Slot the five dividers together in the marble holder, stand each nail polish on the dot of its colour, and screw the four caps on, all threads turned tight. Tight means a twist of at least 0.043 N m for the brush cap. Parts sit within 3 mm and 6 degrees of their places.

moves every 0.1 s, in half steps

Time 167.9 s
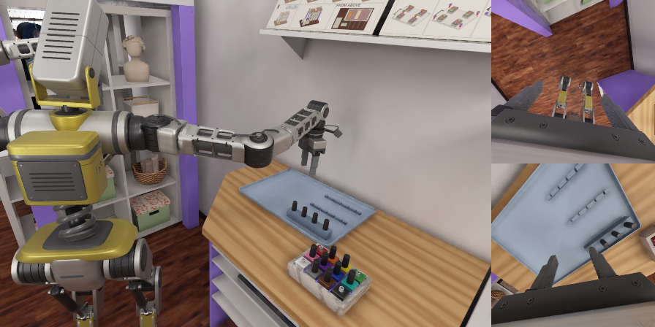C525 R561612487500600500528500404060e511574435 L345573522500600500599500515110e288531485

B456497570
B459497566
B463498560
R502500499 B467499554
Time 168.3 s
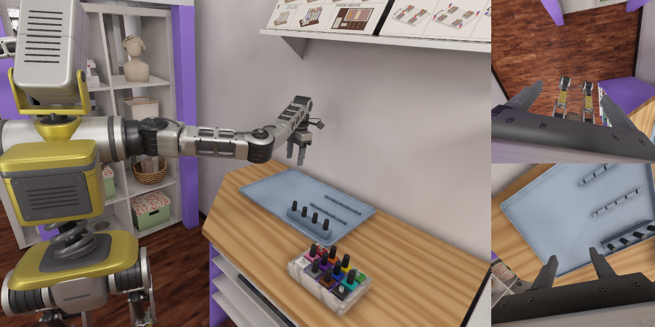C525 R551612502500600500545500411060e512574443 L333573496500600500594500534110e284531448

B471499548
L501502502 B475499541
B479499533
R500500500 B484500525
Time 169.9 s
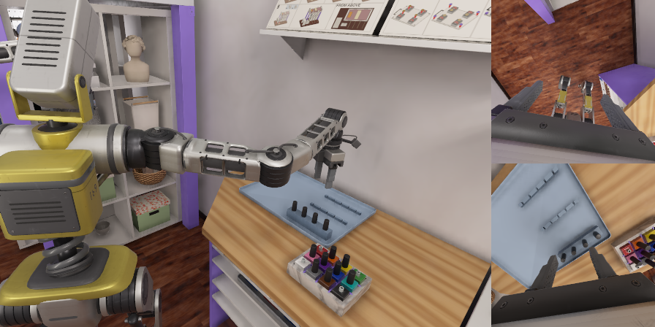C525 R571612455500600500526500404060e521574410 L356574494500600500599500514110e296531451

B500500423
B500500426
B500500431
B500500438
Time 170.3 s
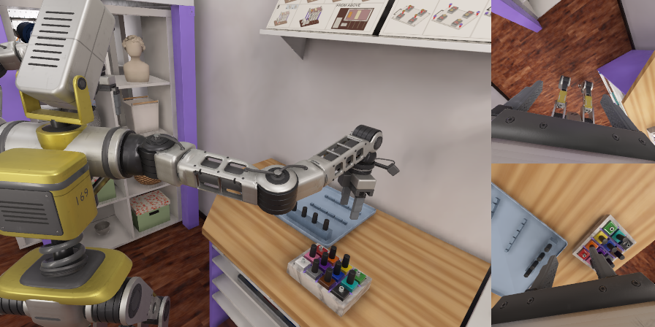C525 R579612416500600500505500400060e519574382 L377574500500600500600500492110e310531472

B500500447
B500500457
R500500503 B500500469
L498500501 B500500481
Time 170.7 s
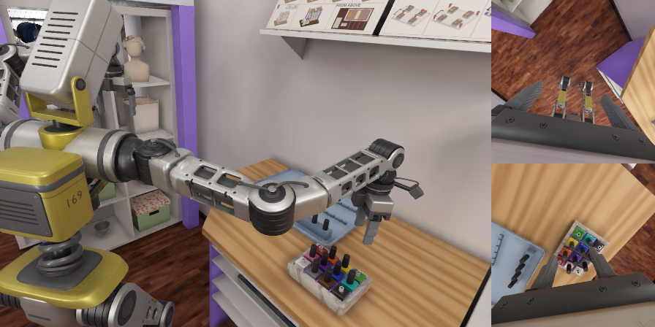C525 R579612394500600500493500400060e516574365 L389573502500600500598500481110e320531482

R500500503
R500500503 L497500500
R500500503
hold
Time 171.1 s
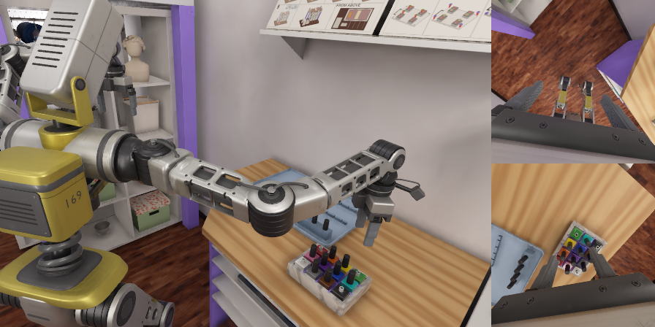C525 R579612394500600500493500400060e515574364 L389573502500600500598500480110e321531483

hold
hold
R501496504
R504490512499498498500
R507482520499494496500e506486508
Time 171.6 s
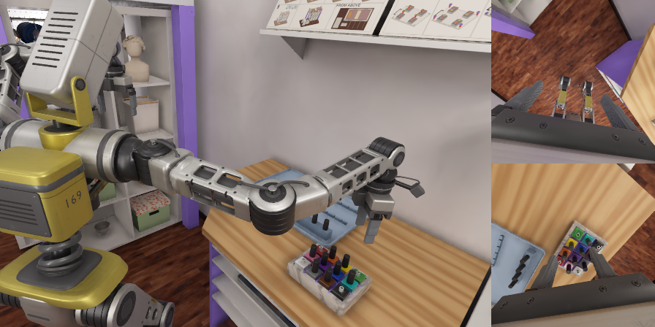C525 R580611396501600500494500400060e516573365 L389573502500600500598500480110e321531483

R510478530498492494500e510480513
R509474543497490492500e511474522 Le499498498
R509474556497486492500e513474528
R504476566498484494500e516474535
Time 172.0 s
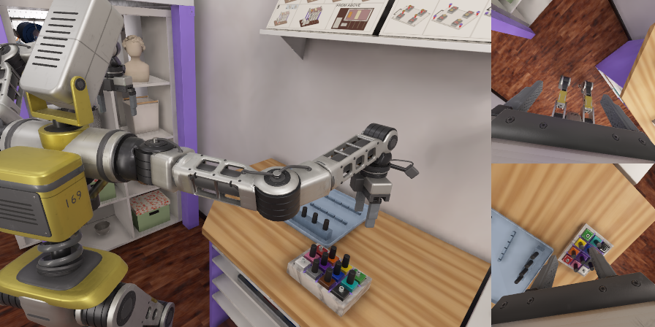C525 R582605405507600498503498400060e518568369 L389573502500600500598500480110e321531483

R502482576499484496500e518478541
R497494580499482498500e514484542
R492504583500482500500e516492545
R485514581500482503500e513498545
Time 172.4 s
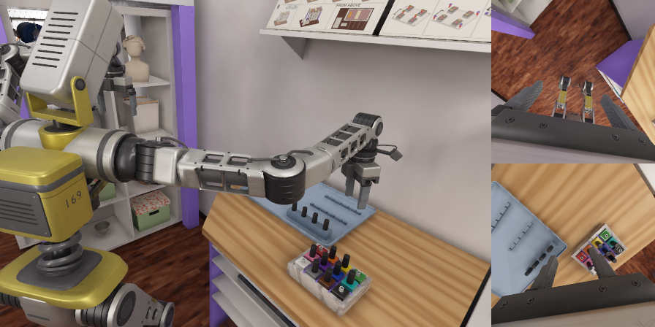C525 R581604423508600498516497401060e522565378 L389573502500600500598500480110e321531483

R481522579501482504500e511502542
R477530569501484504500e510506537
R477532559502488506500e507506532
R479532548500490507500e506510528
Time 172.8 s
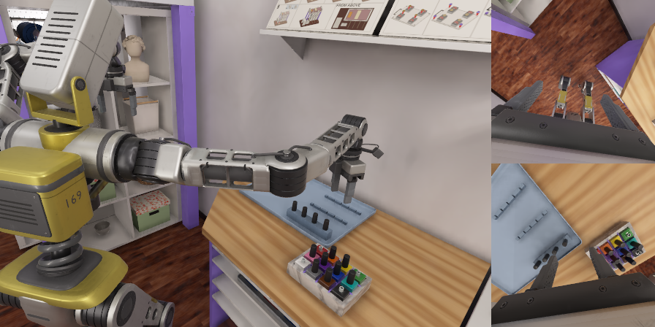C525 R576611437503600499526498404060e524566386 L389574502500600500598500480110e321531483

R480528537500492507500
R485520526502494506500
R491514514
R496506508501498502500
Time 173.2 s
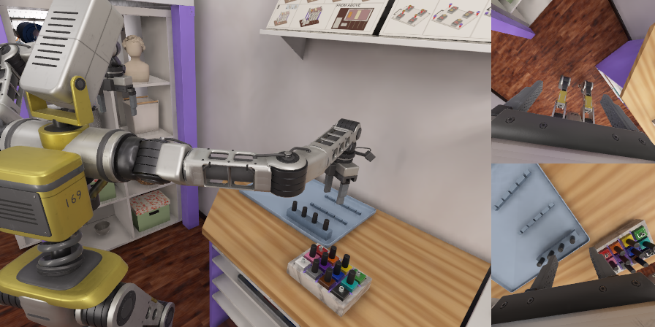C525 R574615442500600500530500405060e525568389 L389574502500600500598500480110e321530483

hold
R500500500
hold
R502500499500500500470
R500508500
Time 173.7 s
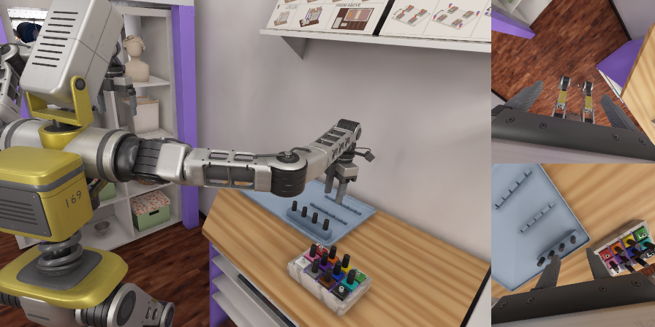C525 R574615442500600500530500405034e525568390 L389573502500600500598500480110e321530483

R500520500
R499538498
R500558497499500498500
R502558499
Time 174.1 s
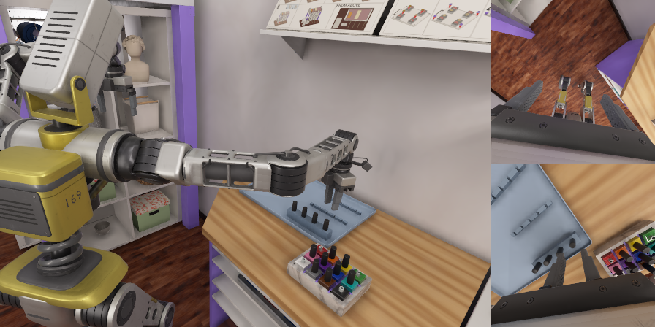C525 R574625442500600499530499405030e525568389 L389573502500600500598500480110e321530483

R501546502
R500526500
R500510500
hold
hold
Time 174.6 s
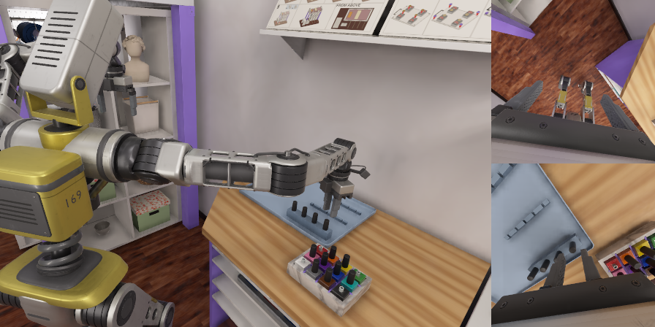C525 R574629442500600500530500405030e525569389 L389573502500600500598500480110e321530483

R498522501
R497542502503500500500
R497548502
R498542501
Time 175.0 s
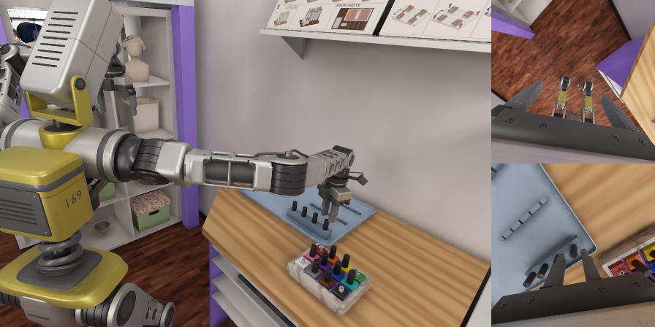C525 R573636442500600501530501405030e525569390 L389573502500600500598500480110e321530483

R500534500
R500522500
R500512500
R500506500
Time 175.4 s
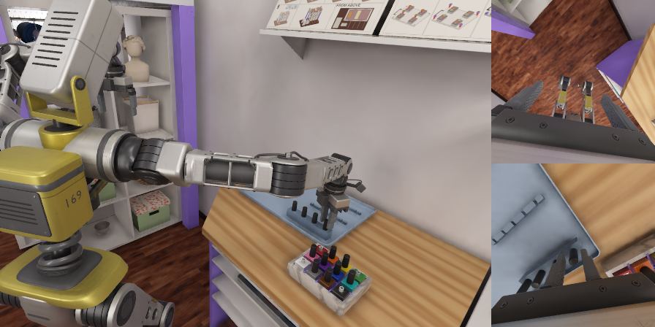C525 R573641442500600501530501405030e525571391 L389573502500600500598500480110e321530483

hold
hold
R500500500500500500481
hold
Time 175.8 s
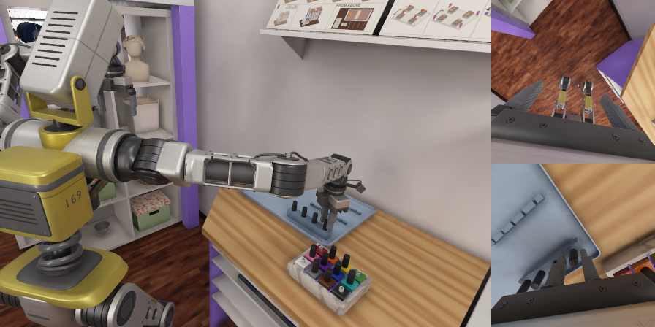C525 R573642442500600501530501405016e525571391 L389573502500600500598500480110e321530483

hold
hold
R500496500500500500493
R500472500
R499444496500500500504
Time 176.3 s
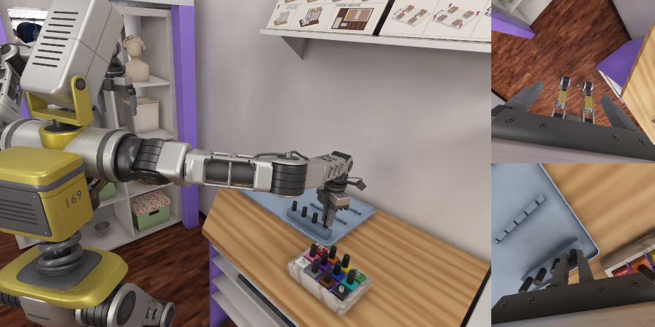C525 R573638442500600501530501405016e525570390 L389574502500600500598500480110e321530483

R497428475500502500500
R496426451498504501500
R493438423498506501500
R491456404500506500500
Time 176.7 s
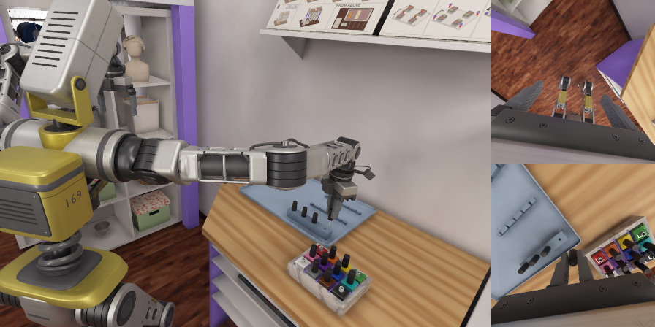C525 R572624430500600500527500404016e522560381 L389574502500600500598500480110e321530483

R490470393500506500500
R489478391501506502500
R489486391500508503500
R491490390498508501500
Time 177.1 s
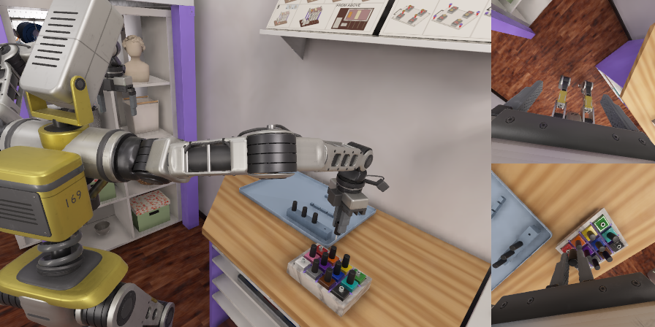C525 R569620407500600501522501403016e513548367 L389573502500600500598500480110e321530483

R489496388500508500500
R489504388500508500500
R491520397500506500500
R492534412498504501500
